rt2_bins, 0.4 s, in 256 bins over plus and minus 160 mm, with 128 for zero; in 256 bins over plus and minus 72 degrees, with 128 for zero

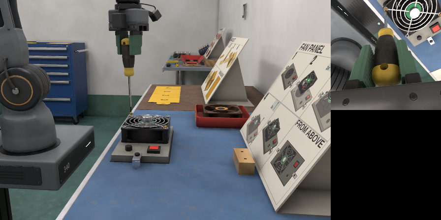R 335 55 239, 0 0 -100, 88 -47 0, 31. Base. Camera 503 -768 288, -8 97 -25, 100 9 1

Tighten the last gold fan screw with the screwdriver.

0 128 128 127 128 128 128 196 128 128 128
